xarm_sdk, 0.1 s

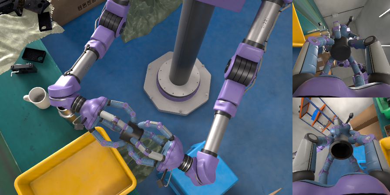R 695 -83 316, 13 98 -17, -3 -17 -98, 65, tips 0 -44 178, 43 0 178, 0 41 177, -42 1 178. L 701 -44 311, -12 -98 18, 54 8 84, 67, tips 0 42 178, 45 0 179, 0 -44 179, -43 0 179. Camera 879 55 1289, -32 -11 -94, -34 94 0
right.set_servo_cartesian([694.7, -82.7, 316.0, -100.1, 0.3, -7.8])
right.set_gripper_position(283)
right.move_thumb(0.0, -43.5, 177.8)
right.move_index(43.3, 0.2, 177.8)
right.move_middle(0.0, 41.1, 177.4)
right.move_ring(-42.2, 0.5, 177.7)
left.set_servo_cartesian([700.5, -43.9, 311.0, 78.1, 31.4, -13.5])
left.set_gripper_position(290)
left.move_thumb(0.0, 42.0, 177.6)
left.move_index(44.6, 0.0, 178.6)
left.move_middle(0.1, -44.3, 178.7)
left.move_ring(-43.0, -0.2, 178.6)

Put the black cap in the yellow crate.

right.set_servo_cartesian([694.5, -83.7, 315.7, -100.1, 0.3, -7.7])
right.set_gripper_position(218)
right.move_thumb(0.0, -15.9, 164.4)
right.move_index(2.0, -0.6, 155.4)
right.move_middle(0.1, 3.2, 156.5)
right.move_ring(-2.3, -0.5, 155.9)
left.set_servo_cartesian([701.7, -35.5, 309.5, 78.0, 31.4, -13.5])
left.set_gripper_position(317)
left.move_thumb(0.0, 46.1, 177.6)
left.move_index(48.2, 0.0, 178.6)
left.move_middle(0.1, -47.9, 178.6)
left.move_ring(-46.5, -0.2, 178.6)
